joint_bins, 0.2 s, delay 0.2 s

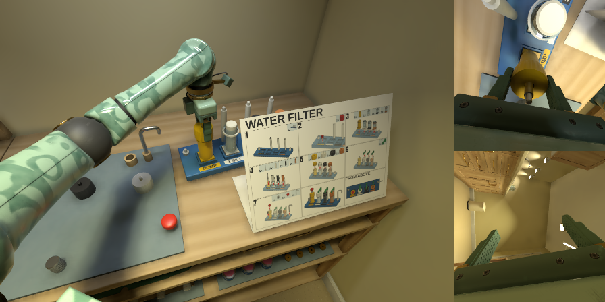R joints 5 21 -120 33 -64 109 -150, -191 -203 744, -79 54 29, 0 -47 88, 110. L joints 68 27 -48 70 106 -135 -149, 575 254 1010, 0 1 -100, -74 -67 -1, 55. Torso joints 386. Base. Camera 126 26 1425, 67 23 -71, 33 -94 0

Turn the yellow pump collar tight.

128 128 128 128 128 128 128 255 128 128 128 128 128 128 127 151 128 128 128 128
